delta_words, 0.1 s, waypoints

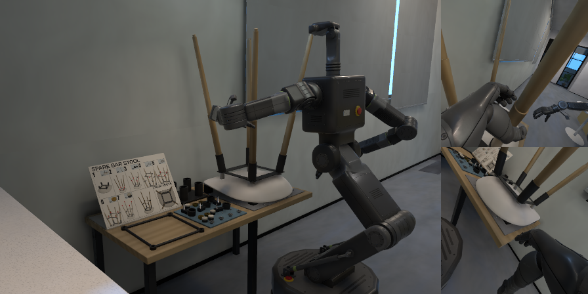R 613 637 2087, -16 99 5, -94 -17 29, 96, tips 15 -12 123, 21 106 124, 4 106 125, -13 107 122, -28 104 102. L 158 282 1889, 85 51 12, 2 20 -98, 59, tips 15 -10 124, 21 -84 125, 4 -83 125, -13 -84 121, -28 -85 110. Base. Camera 1266, 0 21 98, 100 0 0

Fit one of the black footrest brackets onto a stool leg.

R right 0 tipaway 0t500500500i500500500r500500500 L left 30 up 10 tipaway 0 close 4t500497500i500503500m500503500r500503500l500502499 B500500500
